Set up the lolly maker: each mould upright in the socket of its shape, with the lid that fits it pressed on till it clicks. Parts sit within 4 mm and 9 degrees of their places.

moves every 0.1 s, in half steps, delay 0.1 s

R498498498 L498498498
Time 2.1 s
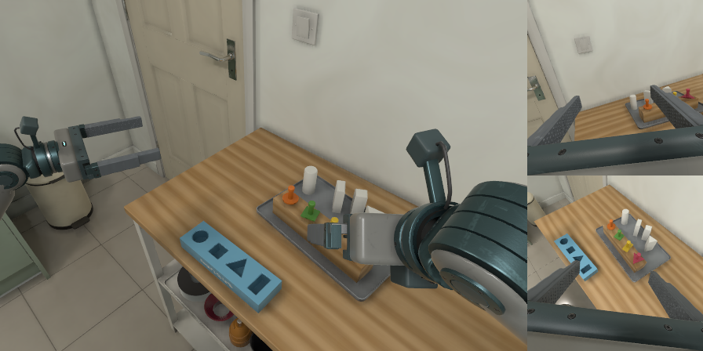C540 R540591330493575566600508502128e601585241 L443600407586507551551502414128e334656340

R499502506
R500506518502500500500
R499520549504498499500
R502538584506496499492
R502554619507494497500
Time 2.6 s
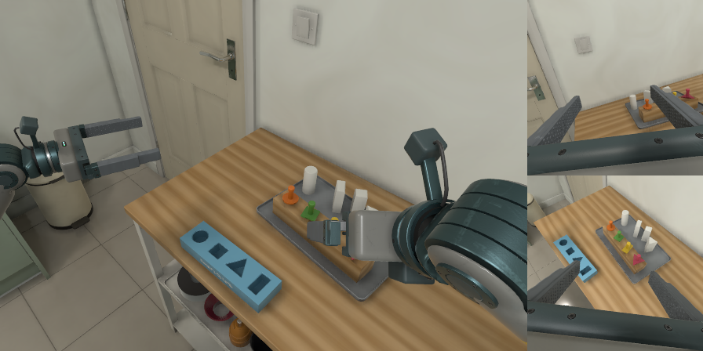C540 R540593335492574567600508503120e601588245 L443600406586507551551502414128e334656340

R502564642509494498491
R503570652511494496500
R502572656513494497490
R502574658513494497500e465572584
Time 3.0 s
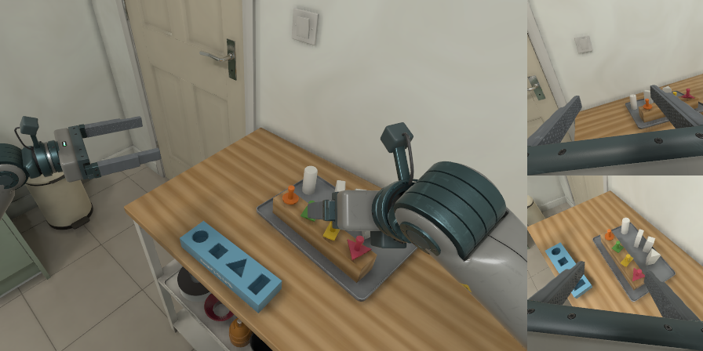C540 R541603357490572569600507507101e597599260 L443601407586507551551502414128e334656340

R502574658513494497490
R504574659513494497500
R504576659513494497491
R504576659513494497500
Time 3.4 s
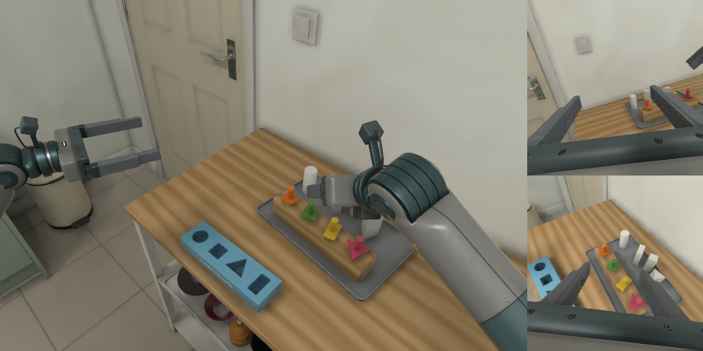C540 R541615382488568573599505511082e591609273 L442600407586507551551502414128e334656340

R502578658513494497490
R502580656513494497500
R500582656513494497490
R501584654513494497500
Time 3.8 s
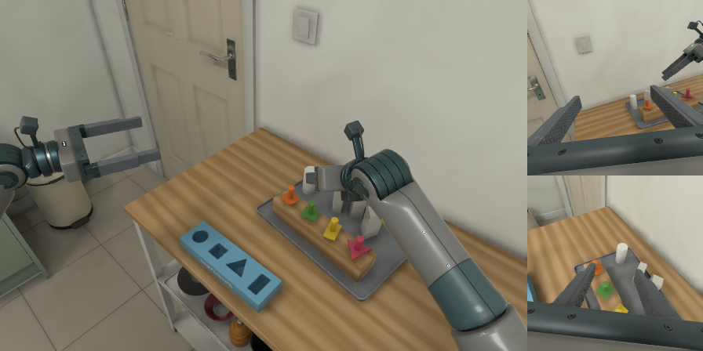C540 R542627407486564576599503515062e582618286 L442600407586507551551502414128e334656340

R499586651513494497497
R499582635511494496500
R498574612511496496500
R497556579
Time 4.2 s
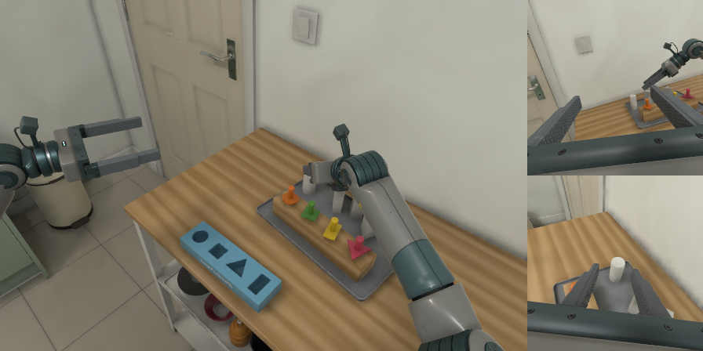C540 R542641430484560579598501519059e571623299 L442601407586507551551502414128e334656340

R498534547
R499516522
hold
R502500502502500500500
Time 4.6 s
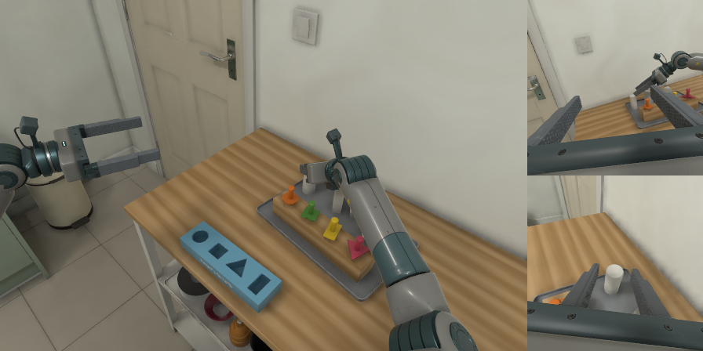C540 R541647438484558580598500520059e567624302 L442600407586507551551502414128e334656340

hold
hold
hold
hold
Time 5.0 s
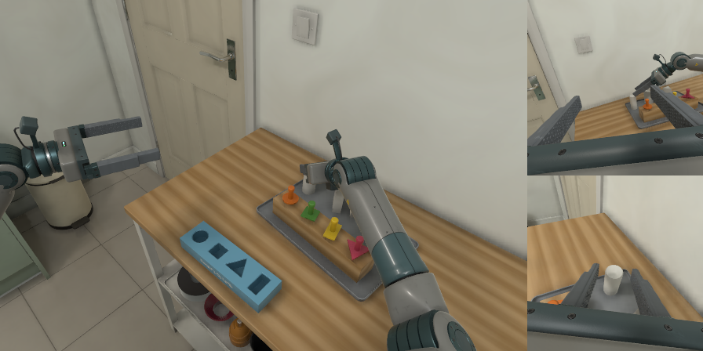C540 R542647439484557580598500520059e567624302 L442600407586507551551502414128e334656340

hold
hold
R499496496
hold
hold
R501496496
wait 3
R497510505
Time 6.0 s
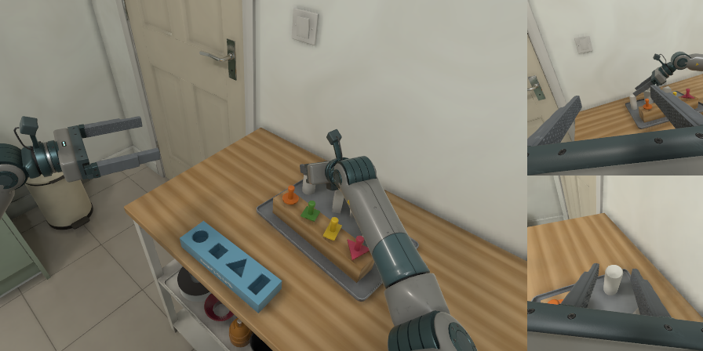C540 R542647438484557580598500520059e567624302 L442600407586507551551502414128e334656340

R495524515
R492544527
R492554535
R492554535
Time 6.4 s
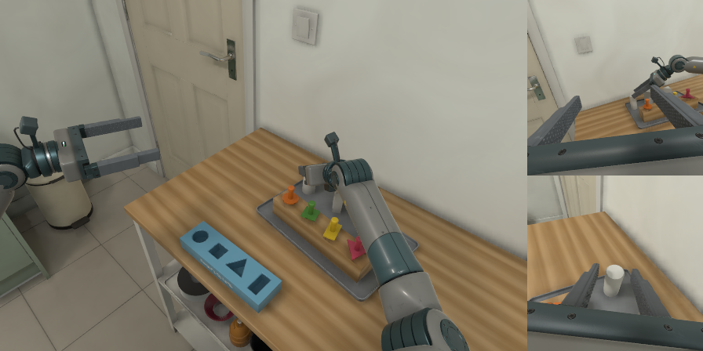C540 R541653442483557580598500520059e564626305 L442600407586507551551502414128e334656340

R494548529
R496530518
R498516508
hold
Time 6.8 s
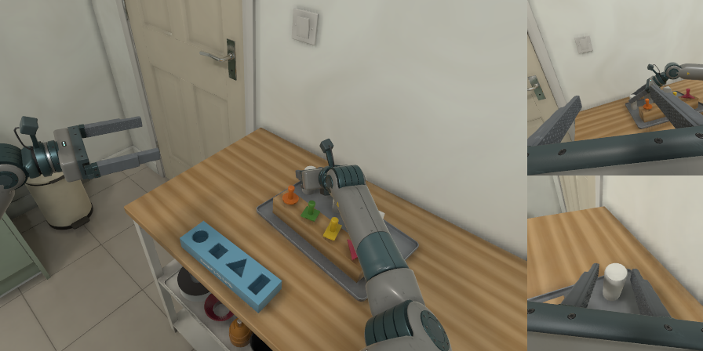C540 R540659446483557580598500520059e560627308 L442601407586507551551502414128e334656340

R500500500500500500470
R500498498 L500498498
hold
hold
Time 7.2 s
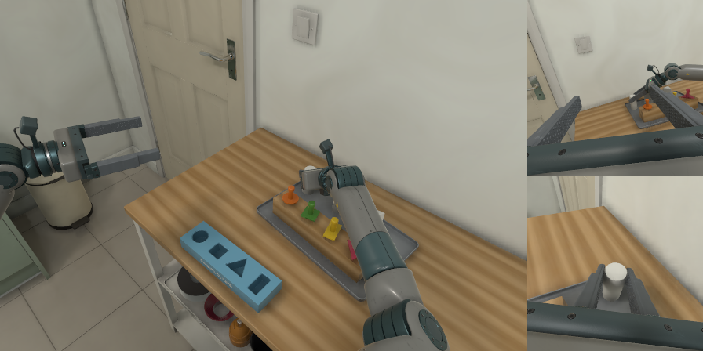C540 R540659446483557580598500520038e560627308 L442601407586507551551502414128e334656340

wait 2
R500488498 L506500499494498499500
R498478498499502504500 L514504503487498495500
R495460495497508514500 L528514510470494489500
R492444492496514528500 L545522518454492484493
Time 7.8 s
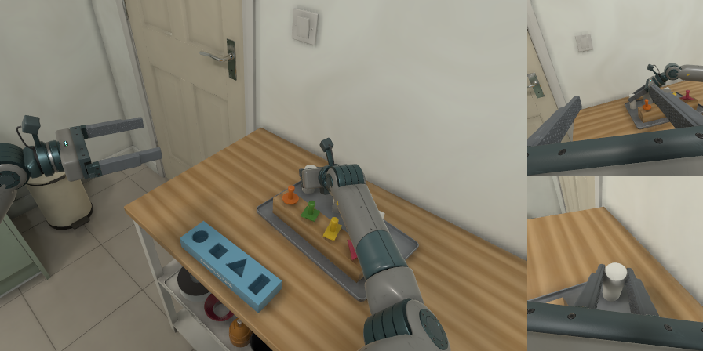C540 R540657446483558580598502519038e560626308 L444602408585509551552496414128e338657341

R484438488492522543500 L558528525441490479500
R477440483491530557500 L568532527432488475492
R468444479490534565500 L570534528428486474500
R462448475489538569500 L572536528426486473491
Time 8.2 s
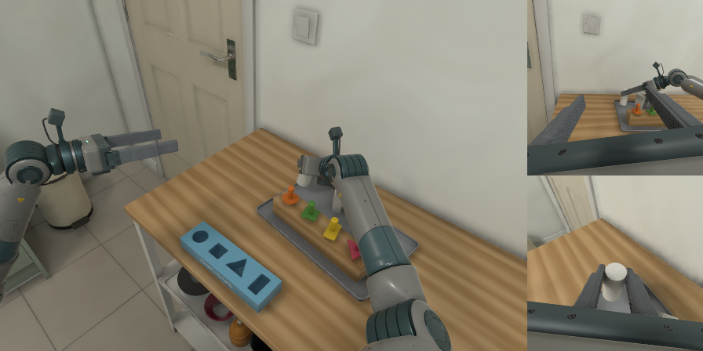C540 R537648444479556580595529504038e560627307 L454607412584515552554461425113e355663345

R459448474488538571500 L572536528424486475500
R457452472488538571500e485528493 L572536528424486475492
R457454472488538571500 L572534528424486475500
R455458470488538571500 L572536526424486473491
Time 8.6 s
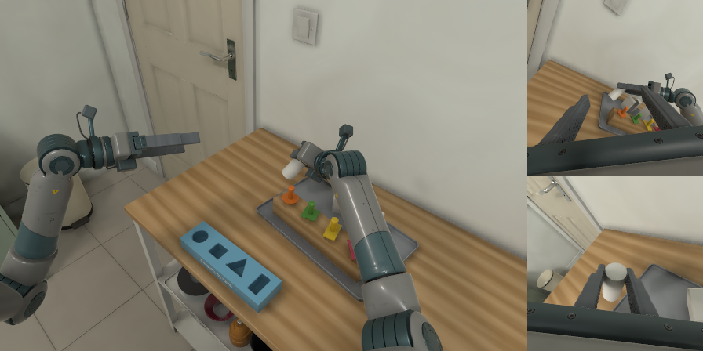C540 R530640441475552582576563483038e558632306 L465613417583525550550427453096e375665348

R454460469488538573500 L574536527426486473500
R454462469488538573500 L574536527426486473492
R452462469488538571500 L572536526426486475500
R452466469488538571500 L572534526424486475491
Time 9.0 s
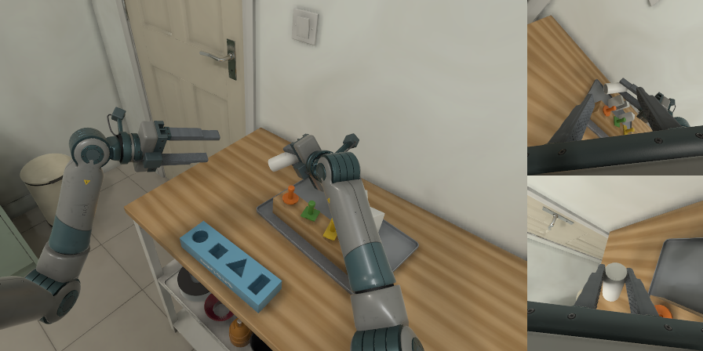C540 R523634436473548584541584465038e553639304 L476619422584532544539409491079e393664348

R452472469488538571500 L572532524424486473500
R454480469488538571500 L573530522426486473497
R459490473489534561500 L563528520435488478500
R468498479491528551500 L552522516449490483500
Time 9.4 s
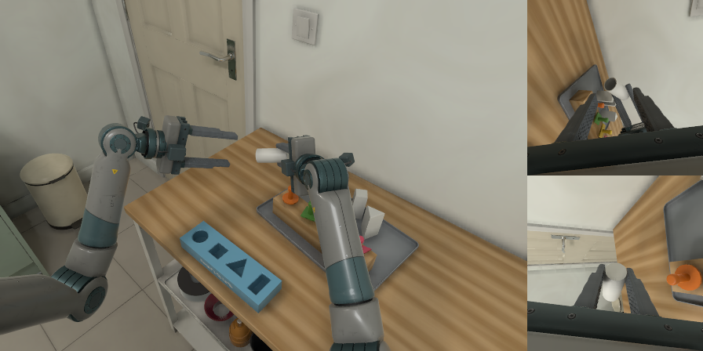C540 R515631431473543586499589455038e544648303 L488624426586536536525408531067e408662348

R479500485495518534500 L535514510466492488500
R488502491498510520500 L520508504479496493500
hold
R497500497499502504500
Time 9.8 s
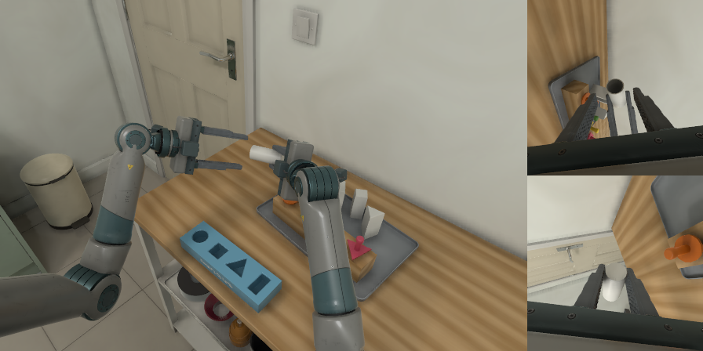C540 R513632430474541587482587454038e538653302 L492626427587537533519413546067e413660348

hold
hold
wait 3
L499494496
hold
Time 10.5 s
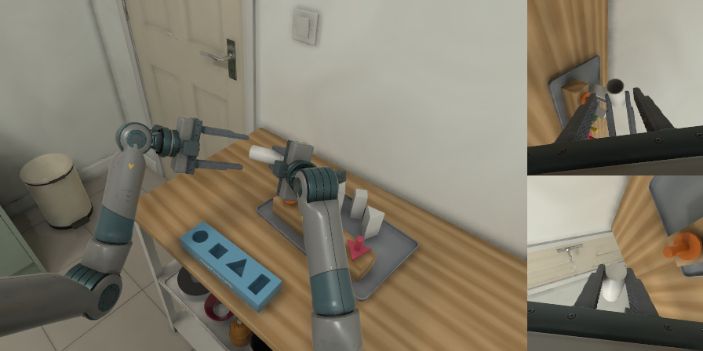C540 R513632430474541587481587454038e538653302 L492626427587537533519414546067e413660348

hold
hold
hold
L514504503500498500500
L530510511
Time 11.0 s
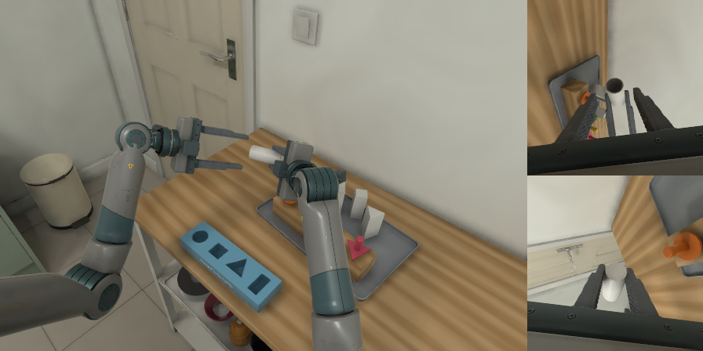C540 R513632430474541587481587454038e538653302 L493626427587537533519414546067e413660348

L549518517500498498500
L561522522
L557524521
L549520517
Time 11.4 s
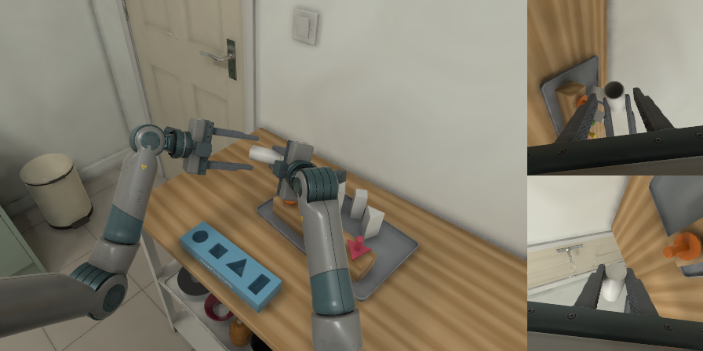C540 R513632430474541587481587454038e538653302 L501629431587536533518413547067e418659348

L532512511
hold
hold
L500498498502500500462
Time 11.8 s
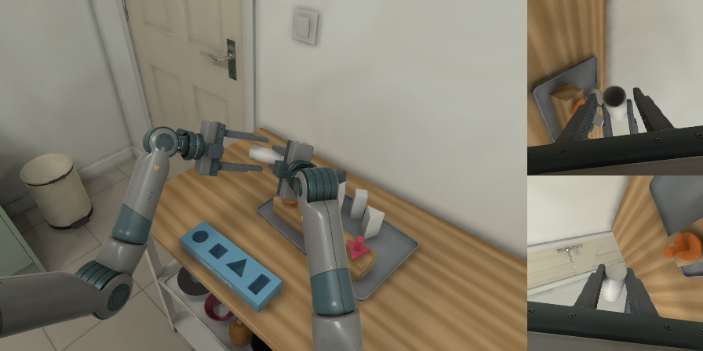C540 R513632430474541587481587454038e538653302 L505631432587536533518413546067e420658347

hold
hold
hold
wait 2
R498498498500500500525
